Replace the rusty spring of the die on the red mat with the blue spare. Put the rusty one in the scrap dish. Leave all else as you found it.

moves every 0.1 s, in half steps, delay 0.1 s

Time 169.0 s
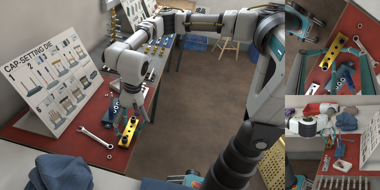C536 R500644383500600500403500525049t500478698i527522700m473523699e531561466

R500490498
R500478498
R498460502
R494438509
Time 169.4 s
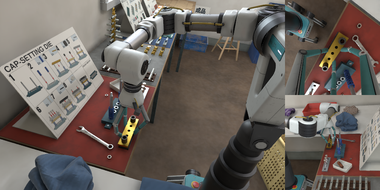C536 R500641383500600500403500525049t500478698i527523700m473523699e530560466

R487410526
R480390541
R472372554
R468366559
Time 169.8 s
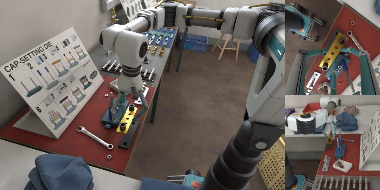C536 R497626389500600500403500525049t500478698i527523700m473523699e532551471

R463370566
R460384574
R453420587500500500500
R450454594
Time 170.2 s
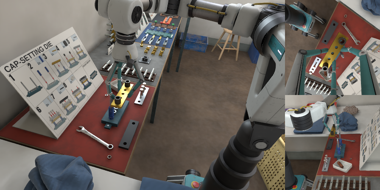C536 R490606401500600500403500525049t500478698i527523700m473523699e536542477

R459488578
R472502552
R487508524
R494506509
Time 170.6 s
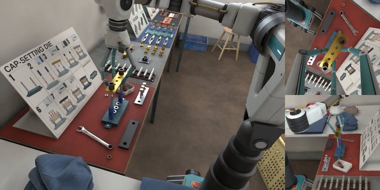C536 R484606412500600499403500525049t500478698i527523700m472523699e539542482

hold
hold
hold
R502496498
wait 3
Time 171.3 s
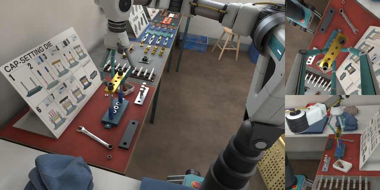C536 R484607413500600500403500525049t500478698i527523700m472523699e539542482

R505502495499498504500
R509508494501498506500e510500512
R509516496e510504512
R507520497501500504500e505506507
R503522496
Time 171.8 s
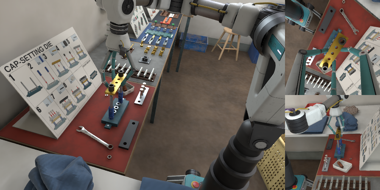C536 R484610413497600500403497524049t500478698i527523700m472523699e540542483

R503526496
R500534498
R502546498
R502556498
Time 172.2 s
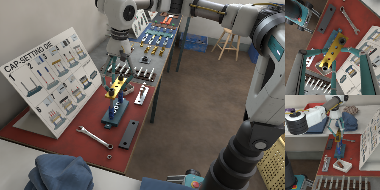C536 R484615413497600500403497524049t500478698i527523700m472523699e540545483

R500558498
R502548498
R502532498
R502518498
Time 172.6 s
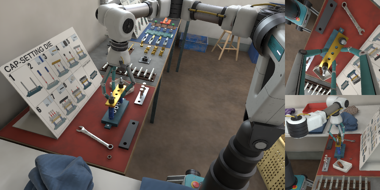C536 R484624413497600500403497524049t500478698i527523700m472523699e541550483

R503508496
hold
R500498498
hold
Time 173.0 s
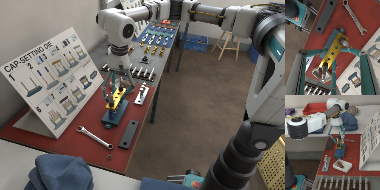C536 R484627413497600500403497524049t500478698i527523700m473523699e541551483

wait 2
Rt500482500i522513500m478513500
Ri525514501m475514501
Rt500481500i525515500m475515500
R503500496t500492501i513506498m488506498
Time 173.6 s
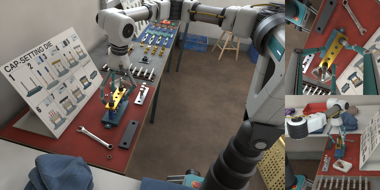C536 R484626413497600500403497524097t500460697i551536701m449536700e541551483

Rt500501502i501497499m499497499
Rt500504502i497493500m504493500
Ri495493500m505493501
R502498498
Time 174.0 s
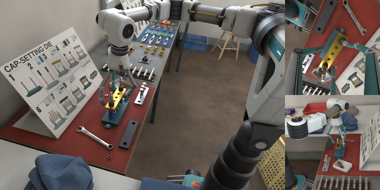C536 R484627413497600500403497524091t500462700i551530700m449530700e541551483

hold
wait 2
R500480498
R500460498
R502424498
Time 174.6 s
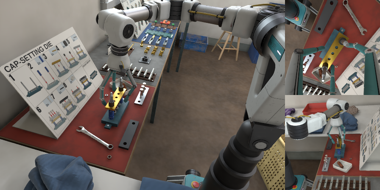C536 R484624413497600500403497524090t500462700i550530699m450530700e541550483

R507400503
R522392523
R542402547500500498500
R568434580
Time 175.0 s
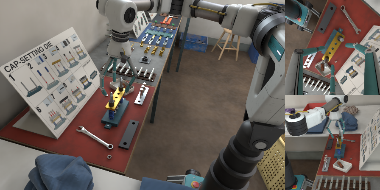C536 R486610415496600500403496524090t500462700i550530699m450530700e543542487

R588468604501500496500
R596502616499500496500e616504595
R595530612499502494500
R578572592
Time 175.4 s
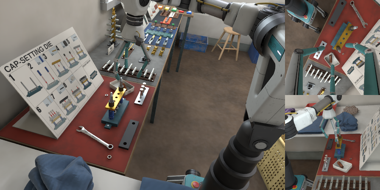C536 R502606434498600499403498524090t500462700i550530699m450530700e561542502

R559610566
R541638544
R529640530
R521612520
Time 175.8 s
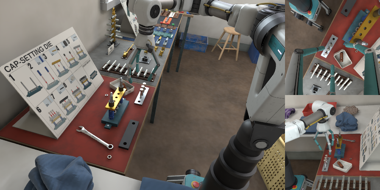C536 R510627444500600499403500525090t500462700i550530699m450530700e572550508

R512576510
R507540503
R504522501
hold
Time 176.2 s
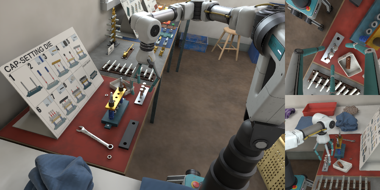C536 R512637446500600499403500525090t500462700i550530699m450530700e574554508

hold
R500500498
hold
hold
hold
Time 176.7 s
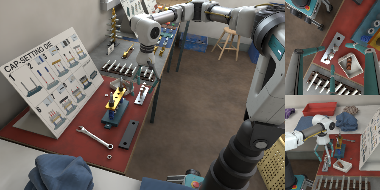C536 R512638446500600499403500525090t500462700i550530699m450530700e574555508

R503514496
R501528496e498506498
R500536498502500498500
R500532498
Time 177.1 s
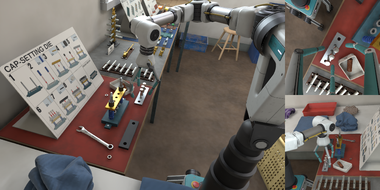C536 R512642446500600500403500525090t500462700i550530699m450530700e574556508

R502524498
R502516498
hold
hold
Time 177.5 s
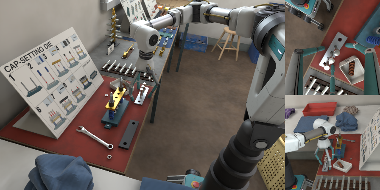C536 R512645446500600500403500525090t500462700i550529699m450529700e573557507

hold
R501498496i500499501m500499500
R501496496i501499501m500499499
hold
Ri502499500
R502498498500500500500m500501501
Ri501500499
Ri500501499
Ri499501500
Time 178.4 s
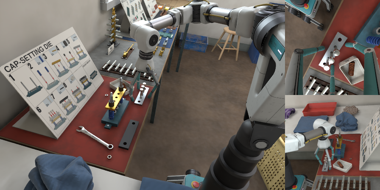C536 R512645446500600500403500525090t500462700i551528699m450529700e573557507

R500496498
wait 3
Rt500513500i490494500m510494500
Rt500517500i479488500m521488500
Rt500527493i475486498m524486498
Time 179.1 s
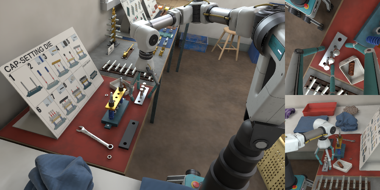C536 R512645446500600500403500525076t500470700i545526700m455526700e573557507

Rt500527492i476486496m524486496
Rt500527491i477484494m523484494
Rt500527491i480480494m519480494
Ri487481496m511481496
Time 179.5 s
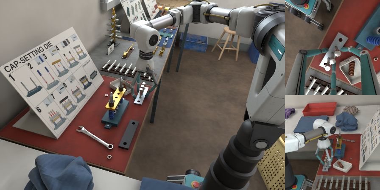C536 R512645446500600500403500525047t500477698i525522699m475522699e573557508

Ri492482497m507482497
Ri494483497m505483497
Ri495483498m504483498
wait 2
R500486498
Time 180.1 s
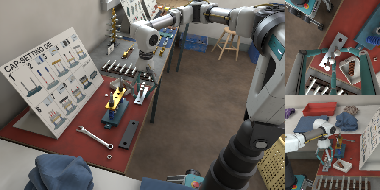C536 R512645446500600500403500525048t500477698i526522699m474522699e573557508

R500474498
R501452496
R501436496
R501424494
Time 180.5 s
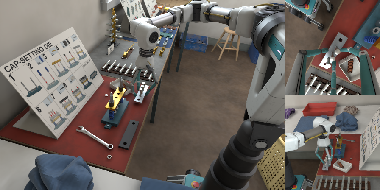C536 R512639446500600500403500525048t500477698i526522699m474522699e574555508

R496418491
R482404476
R467388457
R453372438e431450465
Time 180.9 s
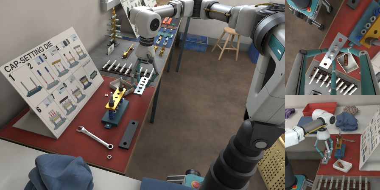C536 R509625443500600500403500525048t500477698i526522699m473522699e570550507

R444360428e421442455
R438358419e413438443
R433364412e413442435
R423390400e405450419
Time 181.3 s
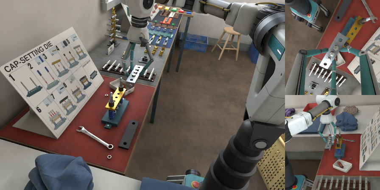C536 R499603431500600500403500525048t500477698i526522699m474522699e556540498

R416424395e405460409
R424484404
R443534426
R468558455
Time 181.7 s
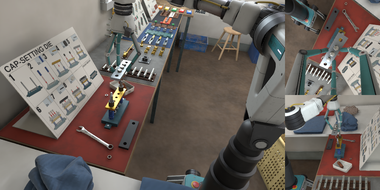C536 R486597415501600500403501525048t500477698i526522699m474522699e541536483

R486552479
R497534493
R500518498
R501506496
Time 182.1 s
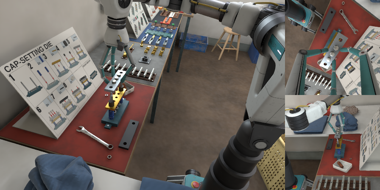C536 R484605413500600500403500525048t500477698i526522699m474522699e539540481

R501502496
hold
hold
hold
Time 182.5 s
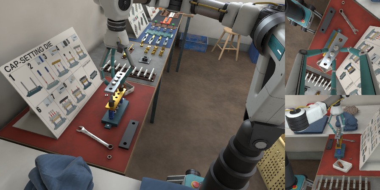C536 R484606413500600500403500525048t500477698i526522699m474522699e539540481

R507500497499498504500
R509506496501498506500
R509514496501498506500
R507520497
R503522496
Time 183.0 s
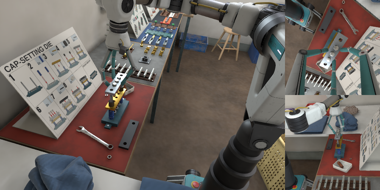C536 R484608413497600500403497524048t500477698i526522699m474522699e540542483

R502522498
R503518496
R503518496
R503518496
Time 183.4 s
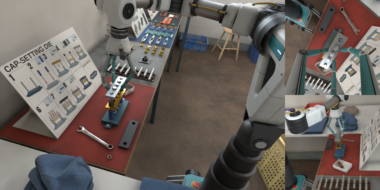C536 R484612413497600500403497524048t500477698i526522699m473522699e540544483

R502518498
R502516498
R502514498
R503510496
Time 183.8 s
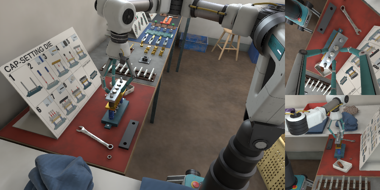C536 R484616413497600500403497524048t500477698i526522699m473522699e540546483

hold
R503500496
hold
hold
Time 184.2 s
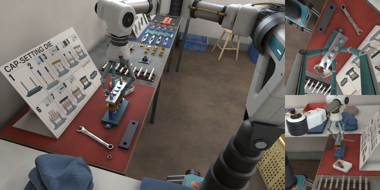C536 R484618413497600500403497524048t500477698i526522699m473522699e540546483

hold
Rt500482500i521512500m478513500
Rt500483500i525514501m475514501
Rt500482500i525515500m475515500
R500500498t500491500i515507498m486507498
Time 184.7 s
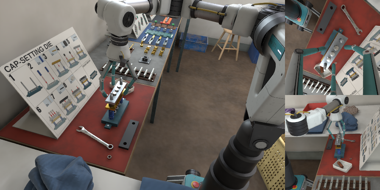C536 R485617412497600500403497524098t500459698i551536700m448536700e540546483

Rt500500501i503497499m498497499
Rt500503501i498494500m502494500
Rt500504501i496494501m504494501
Ri497496500m503496500
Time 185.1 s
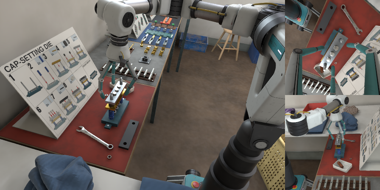C536 R484618413497600500403497524093t500461699i551532700m448531700e540546483

Ri499498500
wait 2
R502482498
R503464496
R503436493
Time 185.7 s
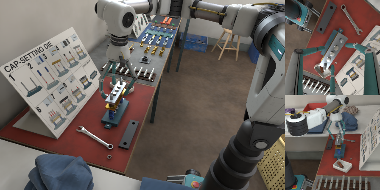C536 R484617413497600500403497524090t500462699i550530700m450529699e540545483

R510424481
R526436450500500498500
R544464417
R560506389501500496500
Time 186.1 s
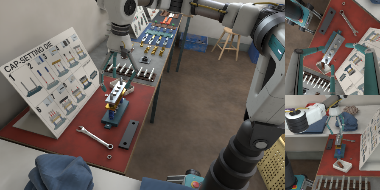C536 R488606406498600500403498524090t500462699i550530700m450529699e538541480

R563540380
R556584395
R544614419498502498500e475558459
R531634443
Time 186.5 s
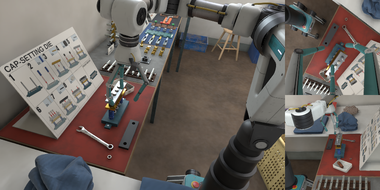C536 R496614390499600501403499524090t500462699i550530700m450529699e531546470

R522634459
R515606472
R512572482
R506538489
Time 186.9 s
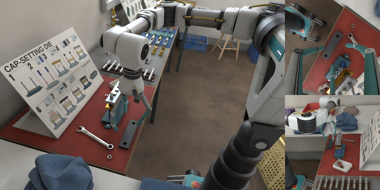C536 R500635384500600500403500525090t500462699i550530700m450529699e530556466

R505520495
R503508496
hold
hold
